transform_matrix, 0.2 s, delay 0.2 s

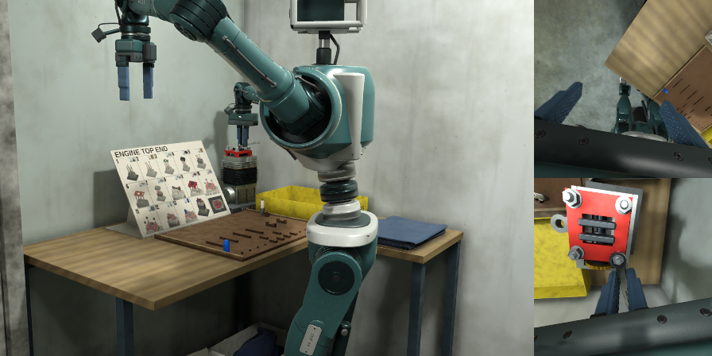R 432 -694 1065, 1 0 -100, 97 -23 1, 12. L 430 231 1283, 0 0 -100, 0 -100 0, 110. Base. Camera -165 1453 1330, 22 -96 -18, -97 -23 2
right matrix: 0.227 0.974 0.008 0.432 0.974 -0.227 -0.004 -0.694 -0.002 0.009 -1.000 1.065; gripper: 0.012
left matrix: 1.000 0.001 0.000 0.430 0.001 -1.000 0.000 0.231 0.000 0.000 -1.000 1.283; gripper: 0.110
base: 0.000 0.000 0.000

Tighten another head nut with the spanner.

right matrix: 0.261 0.965 0.008 0.431 0.965 -0.261 -0.005 -0.694 -0.003 0.009 -1.000 1.064; gripper: 0.000
left matrix: 1.000 0.001 0.000 0.430 0.001 -1.000 -0.001 0.231 0.000 0.001 -1.000 1.283
